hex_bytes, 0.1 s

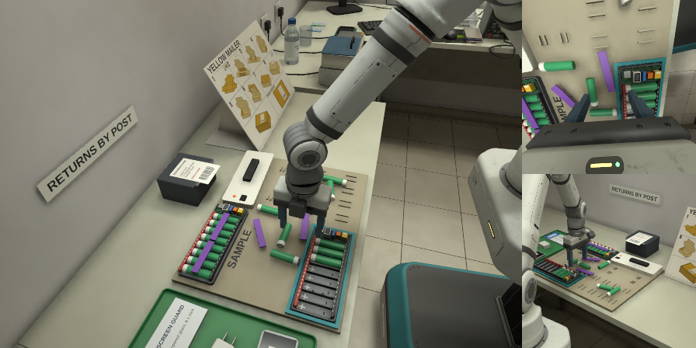R 61 592 486, 0 100 0, 94 0 -35, 71. Base. Camera 1408, -3 66 75, 100 5 0

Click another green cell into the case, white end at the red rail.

8A57007FC7FE7FF80C578800800800
